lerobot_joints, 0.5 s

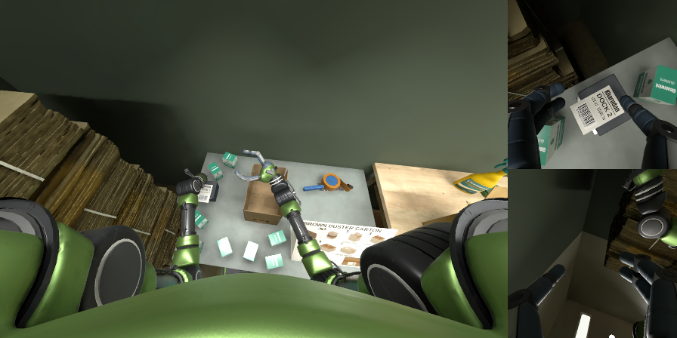R joints -18 -13 98 -24 35 -70, 477 50 438, 26 93 27, -86 35 -37, 76, tips 0 -47 146, 12 46 146, -12 46 146. L joints 10 -11 102 16 -49 113, 495 325 184, 26 42 -87, 77 -63 -8, 76, tips 0 47 146, 12 -46 146, -12 -46 147. Torso joints 832. Base. Head 0 60. Camera 99 1 1041, 50 0 -87, 0 -100 0
{"right_j1.pos": -17.6, "right_j2.pos": -12.9, "right_j3.pos": 97.9, "right_j4.pos": -24.3, "right_j5.pos": 34.7, "right_j6.pos": -69.9, "right_grip.pos": 60, "right_thumb_x.pos": 0.0, "right_thumb_y.pos": -47.4, "right_thumb_z.pos": 145.5, "right_index_x.pos": 11.5, "right_index_y.pos": 45.7, "right_index_z.pos": 146.4, "right_middle_x.pos": -11.5, "right_middle_y.pos": 45.5, "right_middle_z.pos": 146.3, "left_j1.pos": 10.1, "left_j2.pos": -11.1, "left_j3.pos": 101.7, "left_j4.pos": 15.6, "left_j5.pos": -48.8, "left_j6.pos": 112.7, "left_grip.pos": 60, "left_thumb_x.pos": 0.0, "left_thumb_y.pos": 47.3, "left_thumb_z.pos": 145.7, "left_index_x.pos": 11.5, "left_index_y.pos": -45.8, "left_index_z.pos": 146.4, "left_middle_x.pos": -11.5, "left_middle_y.pos": -45.5, "left_middle_z.pos": 146.6, "t1.pos": 832.0, "forward.pos": 0.0, "left.pos": 0.0, "turn_left.pos": 0.0, "pan.pos": 0.1, "tilt.pos": 59.9}

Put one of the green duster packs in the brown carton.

{"right_j1.pos": -32.3, "right_j2.pos": -14.8, "right_j3.pos": 102.6, "right_j4.pos": -5.2, "right_j5.pos": 7.5, "right_j6.pos": -85.8, "right_grip.pos": 61, "right_thumb_x.pos": 0.0, "right_thumb_y.pos": -47.6, "right_thumb_z.pos": 145.2, "right_index_x.pos": 11.5, "right_index_y.pos": 46.0, "right_index_z.pos": 146.4, "right_middle_x.pos": -11.5, "right_middle_y.pos": 45.8, "right_middle_z.pos": 146.3, "left_j1.pos": 19.1, "left_j2.pos": -10.6, "left_j3.pos": 101.5, "left_j4.pos": 22.8, "left_j5.pos": -76.5, "left_j6.pos": 110.5, "left_grip.pos": 61, "left_thumb_x.pos": 0.0, "left_thumb_y.pos": 48.0, "left_thumb_z.pos": 145.7, "left_index_x.pos": 11.5, "left_index_y.pos": -46.1, "left_index_z.pos": 146.4, "left_middle_x.pos": -11.5, "left_middle_y.pos": -45.8, "left_middle_z.pos": 146.6, "t1.pos": 832.0, "forward.pos": 0.1, "left.pos": 0.0, "turn_left.pos": 0.0, "pan.pos": 0.1, "tilt.pos": 59.9}
